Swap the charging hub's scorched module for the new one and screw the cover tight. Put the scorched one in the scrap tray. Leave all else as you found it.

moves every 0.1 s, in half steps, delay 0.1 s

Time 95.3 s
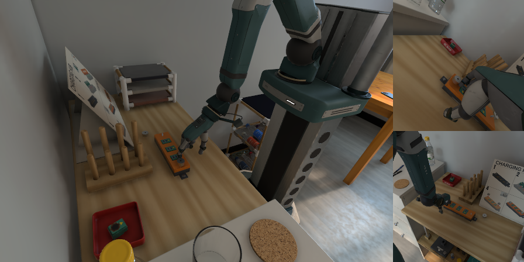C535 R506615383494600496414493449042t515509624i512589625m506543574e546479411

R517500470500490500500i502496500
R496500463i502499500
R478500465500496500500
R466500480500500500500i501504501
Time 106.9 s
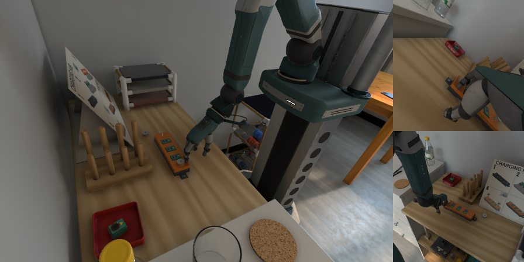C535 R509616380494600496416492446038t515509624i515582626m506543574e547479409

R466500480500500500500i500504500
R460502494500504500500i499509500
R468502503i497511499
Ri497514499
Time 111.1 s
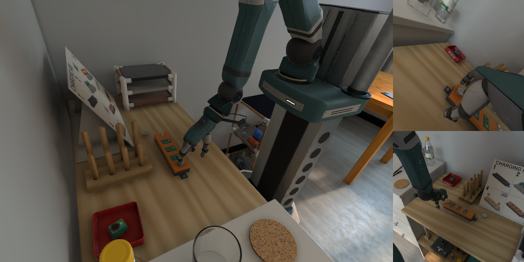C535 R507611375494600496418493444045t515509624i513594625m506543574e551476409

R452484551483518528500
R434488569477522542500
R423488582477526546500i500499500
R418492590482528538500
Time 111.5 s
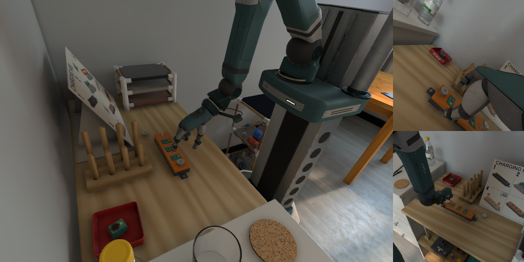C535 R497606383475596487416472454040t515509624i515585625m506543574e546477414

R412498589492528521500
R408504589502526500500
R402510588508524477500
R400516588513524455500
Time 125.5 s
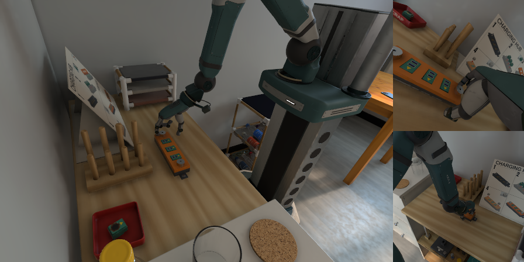C535 R483616411493600498403493477041t515510624i515588625m506543574e537481428

R511502531500508500500
R527502533i500494501
R538500518
R542500498500498500500i501492501
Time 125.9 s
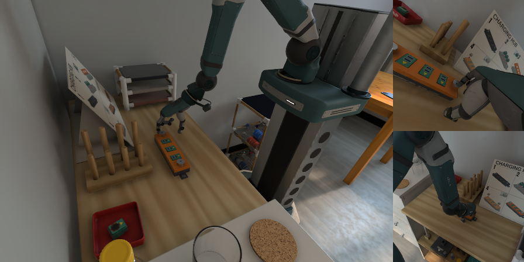C535 R485616416493600498402493480042t515510624i515589625m506543574e537480430

R532500479500494500500i501492500
R514500467500490500500i501497500
R494500465500492500500i500502500
R475500471500494498500
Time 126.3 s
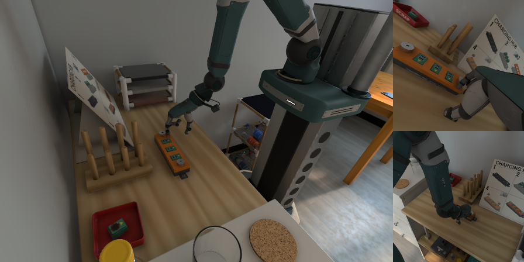C535 R491616413493600498403492477037t515510624i515580626m506543574e539479428

R465500484500498498500i500503500
R460500502500502500500i500507500
R465502512500506500500i498510500
Ri497511499
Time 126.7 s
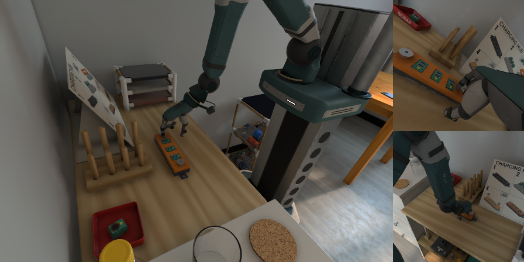C535 R486616409493600499403493475035t515510624i518577626m506543574e538480427

Ri497509499
R499500508i497503499
R500498502i499499500
R499500510500502502500i500496500
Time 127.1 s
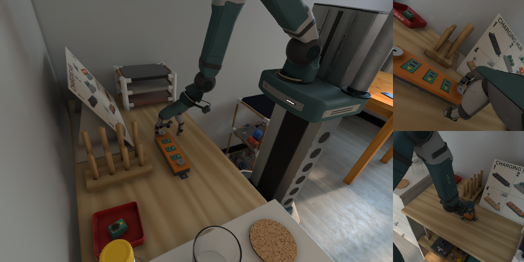C535 R483616411494600498403493477041t515510624i515589625m506543574e537481428

R501500524500506502500
R511500531500506500500i501496501
R527500531500506500500
R536500518500502500500i500493501
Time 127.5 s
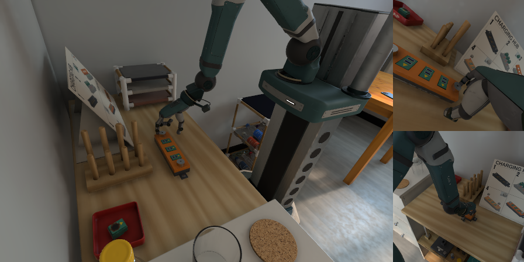C535 R483616414493600498402493479042t515510624i515589625m506543574e537480429

R542500498500498498500
R532500479500494498500i501492500
R516500467500490500500i501496500
R494500465500492500500i500501500
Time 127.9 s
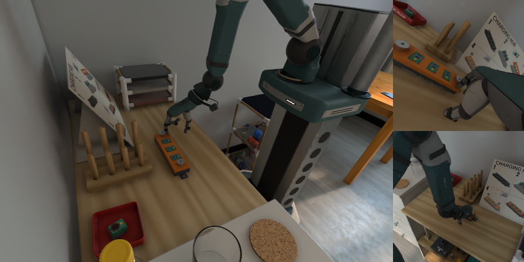C535 R490616415493600498403493479038t515510624i515582626m506543574e538479429

R475500471500494500500i500503500
R465500484500498500500
R460502500500502500500i500507500
R465502510500504500500i499511500
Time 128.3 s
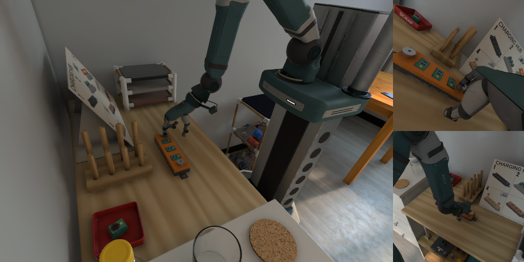C535 R488616409493600498404493474035t515510624i516576625m506543574e538480427

R478502514i497512499
Ri497511499
Ri497504499
Ri500498500
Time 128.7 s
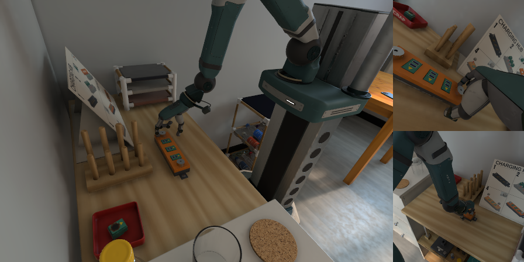C535 R483616411493600499403493476041t515510624i515588625m506543574e537481428

Ri500496501
R500500504500502500500i501496501
R502498516500504500500i501497500
R505500529500508500500i500496500
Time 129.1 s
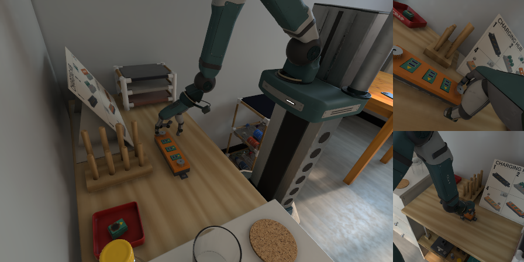C535 R483616411493600498403493477041t515510624i515587625m506543574e537481428

R519500532
R533500528500504500500i499493500
R541500508500500500500i500492500
R537500490500496500500i501492500
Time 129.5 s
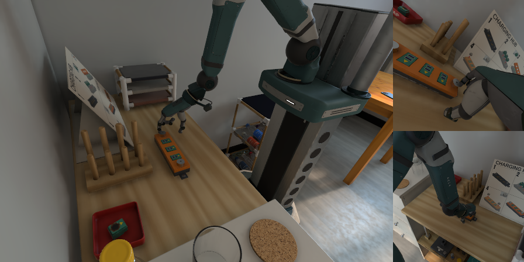C535 R486616416493600499402493480041t515510624i514589625m506543574e537480430

R523500472500492500500
R506500466500492500500i501502500
R483500468500494500500i500503500
R469500475500496500500
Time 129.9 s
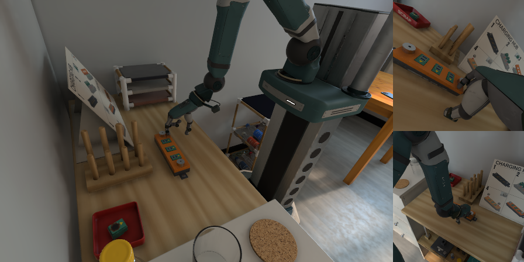C535 R491616412493600498403493476038t515510624i515581625m506543574e538479428

R461500492500500500500
R459500508500504500500i500509501
R468500513i498514501
Ri497516500
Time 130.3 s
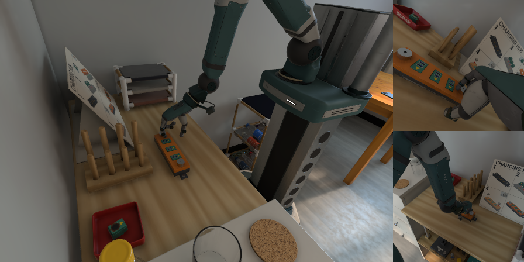C535 R485616409493600498403493475034t515510624i518574625m506543574e538480427

Ri495521500
R487502513i494524499
Ri494526499
Ri493528498
Ri492530497
Ri491532496
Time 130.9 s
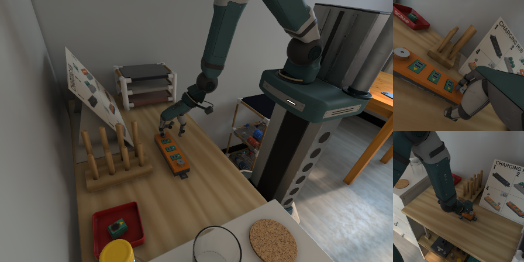C535 R485616409493600499403493475033t515510624i519573625m506543574e538481427

Ri492534496
R482500514i491535495
Ri490536494
Ri489535492
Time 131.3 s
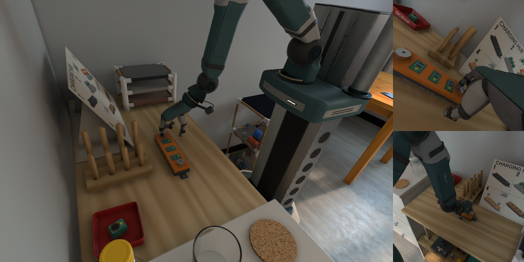C535 R485616409493600499403493475035t515510624i517577626m506543574e538480427

R493504513i499500499
Ri504480505
R502500502i505478505
R500500500i504485502
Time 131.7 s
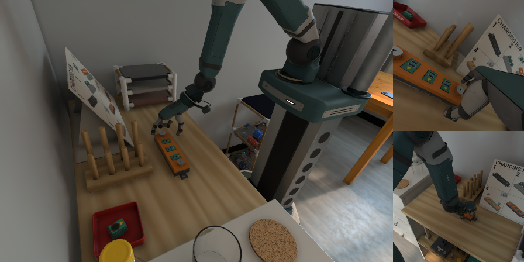C535 R483616411493600498403493477047t515510624i512599623m506543574e537481428

hold
R500492500i500496500
R498482500
R498468502i500496501
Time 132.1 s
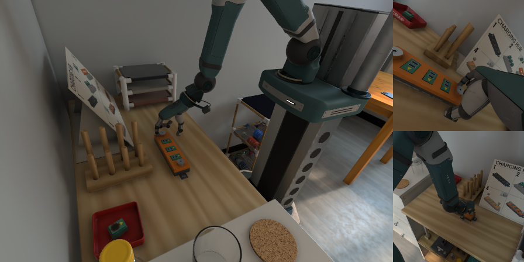C535 R483616411493600498403493477041t515510624i515587625m506543574e537481428

R498460500i500496501
R502454498499500506500i500499500
R504450496496500518500
R507438495493498529500i500501500
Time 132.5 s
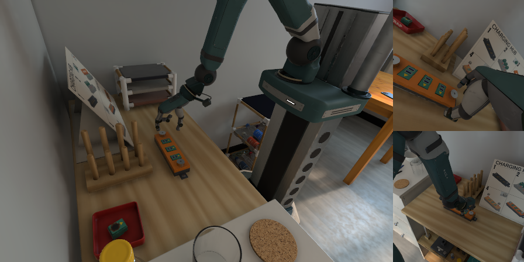C535 R483608410492600498403492476039t515510624i515583626m506543574e543475429

R509426493492498537500i500501500
R511424491490498539500
R511430491490498537500
R507442493493498529500
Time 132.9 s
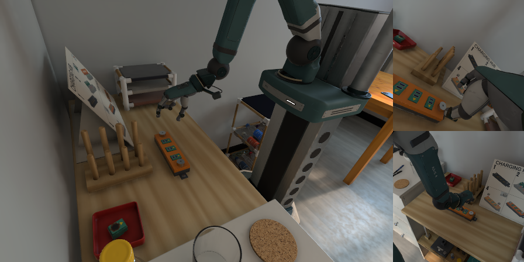C535 R484594409469595492408468476039t515510624i515584626m506543574e550469430

R505456494495498524500
R502474496496500516500
R502490498
hold
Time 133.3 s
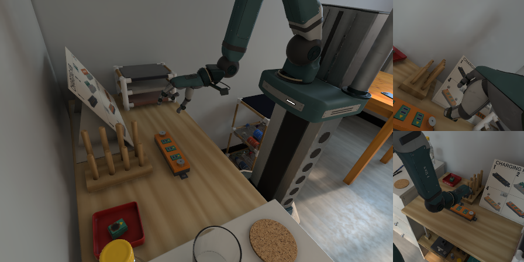C535 R484584408454588488415452477039t515510624i515584625m506543574e554466430

R500500500500500500500
hold
hold
hold
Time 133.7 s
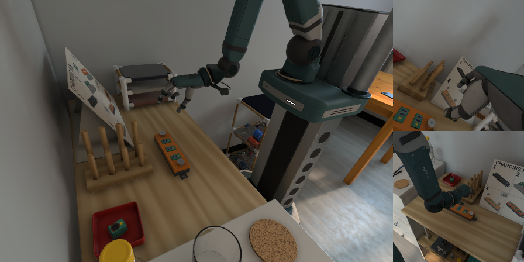C535 R484584408453587487416451477039t515510624i515584625m506543574e553466430

hold
hold
hold
hold
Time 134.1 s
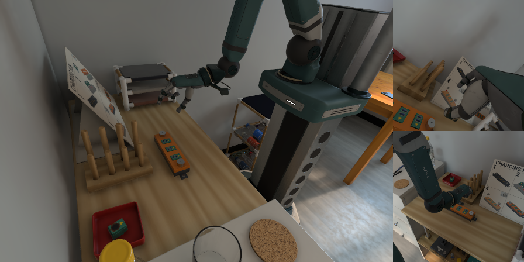C535 R484584408453587487416451477039t515510624i515584625m506543574e553466430

done
